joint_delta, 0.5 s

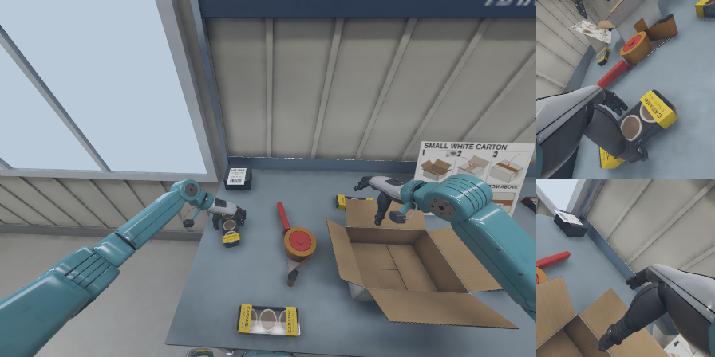R joints 17 49 -10 125 40 -74 24, 470 -298 204, 17 3 -98, 97 17 17, 96, tips 15 -12 123, 21 106 124, 4 106 125. L joints 44 26 -44 68 74 -66 -57, 513 147 32, 0 0 -100, -26 97 0, 78, tips 15 0 125, 21 -93 125, 4 -93 125. Torso joints 405. Base. Head 0 42. Camera 122 0 619, 74 0 -67, 0 -100 0

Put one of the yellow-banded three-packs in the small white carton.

R500500500500500501500489t500511501i500489501m500489500 L496494499485499510487482t500489500i500512500m500511500
